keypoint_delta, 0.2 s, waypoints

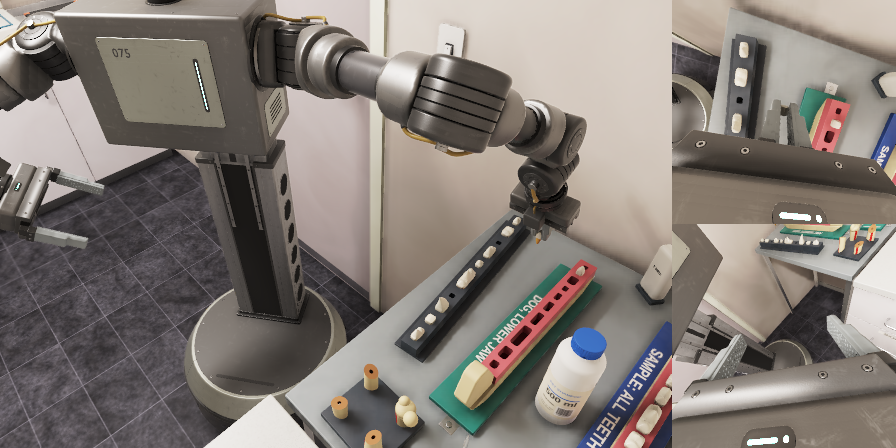R -451 512 624, 84 52 15, 8 15 -99, 110. L 376 662 699, 24 94 26, 72 0 -70, 11. Base. Camera 764, -3 66 75, 100 5 0

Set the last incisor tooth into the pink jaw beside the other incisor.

R500500500 L542498468495500505511500491 B500500500
